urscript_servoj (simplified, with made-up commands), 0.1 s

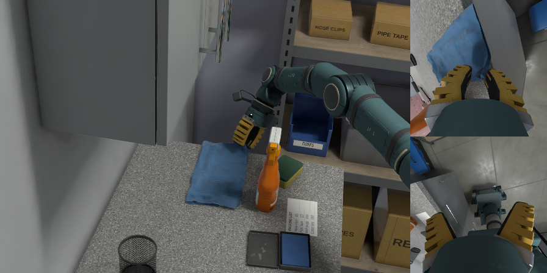R joints -43 37 -9 104 -14 52 44, 459 75 248, 0 0 -100, 0 -100 0, 87. L joints 34 71 -22 38 -28 77 33, 479 665 29, -52 28 -81, 72 -38 -59, 27. Torso joints 186. Camera -905 384 1058, 78 22 -59, 31 -95 5
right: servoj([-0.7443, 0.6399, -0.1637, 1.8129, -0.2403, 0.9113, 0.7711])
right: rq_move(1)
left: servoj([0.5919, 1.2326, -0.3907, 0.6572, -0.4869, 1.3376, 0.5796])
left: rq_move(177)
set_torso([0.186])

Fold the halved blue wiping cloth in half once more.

left: servoj([0.5955, 1.2381, -0.3900, 0.6428, -0.4865, 1.3432, 0.5748])
left: rq_move(184)
